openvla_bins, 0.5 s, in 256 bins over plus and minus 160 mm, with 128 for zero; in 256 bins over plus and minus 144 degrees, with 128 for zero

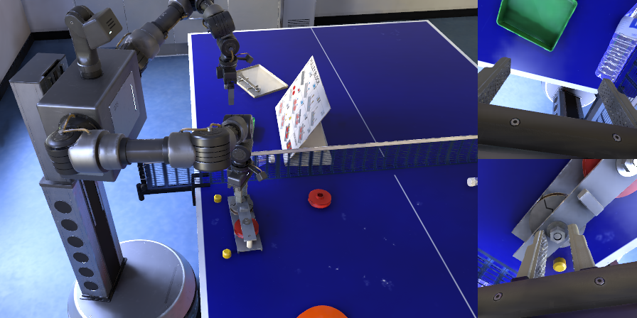R 9 124 1560, 1 78 63, -44 57 -69, 27. L -38 -254 1785, 1 78 63, 15 62 -77, 110. Camera 1160, -1 -78 -63

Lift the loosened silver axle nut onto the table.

128 128 127 129 170 162 63 128 128 128 128 128 128 255
